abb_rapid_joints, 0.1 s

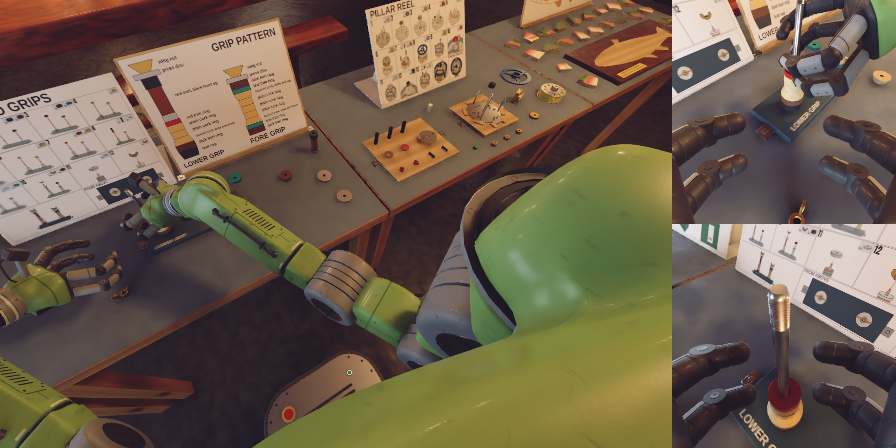R joints -26 -2 67 38 37 -54 78, 655 163 904, 61 61 -50, 71 -70 1, 44, tips 18 -31 131, 18 29 130, -18 30 131, -18 -30 131. L joints 33 -18 80 43 95 -110 52, 573 257 908, 56 -66 -50, -76 -65 0, 57, tips 18 36 137, 18 -36 137, -18 -37 138, -18 37 138. Torso joints 618. Base. Camera 93 -34 1450, 46 -28 -85, -51 -86 0
T_ROB_R: MoveAbsJ [-26.1,-2.2,67.0,38.1,37.2,-54.0,78.1], vmax, fine, tool0;
T_ROB_R: g_MoveTo 43.8;
T_ROB_R: Set_thumb [18.4,-31.1,131.0];
T_ROB_R: Set_index [18.4,28.6,130.4];
T_ROB_R: Set_middle [-18.4,29.8,130.7];
T_ROB_R: Set_ring [-18.4,-29.8,130.5];
T_ROB_L: MoveAbsJ [32.6,-18.4,80.0,42.7,94.7,-110.4,51.9], vmax, fine, tool0;
T_ROB_L: g_MoveTo 56.8;
T_ROB_L: Set_thumb [18.4,36.3,136.8];
T_ROB_L: Set_index [18.4,-36.5,136.9];
T_ROB_L: Set_middle [-18.4,-37.3,137.6];
T_ROB_L: Set_ring [-18.4,37.2,137.6];
Set_torso [617.7];
Set_base [0.0,0.0,0.0];

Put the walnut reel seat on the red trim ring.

T_ROB_R: MoveAbsJ [-24.2,-5.4,70.6,40.4,41.1,-58.7,76.9], vmax, fine, tool0;
T_ROB_R: g_MoveTo 47.9;
T_ROB_R: Set_thumb [18.4,-32.5,130.8];
T_ROB_R: Set_index [18.4,31.6,130.4];
T_ROB_R: Set_middle [-18.4,32.6,130.5];
T_ROB_R: Set_ring [-18.4,-32.5,130.3];
T_ROB_L: MoveAbsJ [32.6,-18.5,80.1,42.7,94.7,-110.4,51.9], vmax, fine, tool0;
T_ROB_L: g_MoveTo 56.7;
T_ROB_L: Set_thumb [18.4,36.4,137.2];
T_ROB_L: Set_index [18.4,-36.4,137.2];
T_ROB_L: Set_middle [-18.4,-38.0,137.5];
T_ROB_L: Set_ring [-18.4,37.6,137.6];
Set_base [-0.2,0.0,0.0];
